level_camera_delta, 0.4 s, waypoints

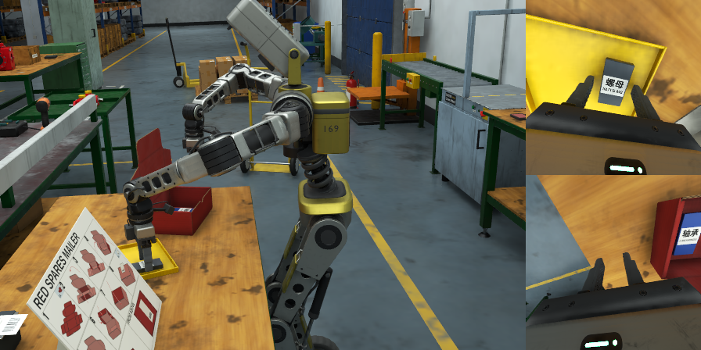R -262 598 1954, 0 100 0, -6 0 -100, 34. L -348 689 1384, 0 100 1, 39 1 -92, 67. Base. Camera 1514, -1 31 95, 100 3 0

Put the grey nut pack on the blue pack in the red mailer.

R500500500 L500508500500500500467 B500500500
